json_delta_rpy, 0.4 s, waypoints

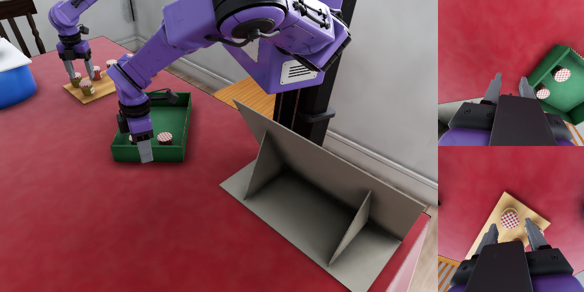R 591 -384 93, 0 0 -100, 93 -36 0, 60. L 451 147 121, 0 0 -100, 0 -100 0, 40. Base. Camera 481 763 649, -26 -71 -66, -94 35 0

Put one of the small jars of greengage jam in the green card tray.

{"right": {"position": {"x": -0.8, "y": 0.1, "z": -57.7}, "rotation": {"roll": 0.0, "pitch": 0.1, "yaw": 0.0}}, "left": {"position": {"x": 0.2, "y": 0.1, "z": -0.1}}}
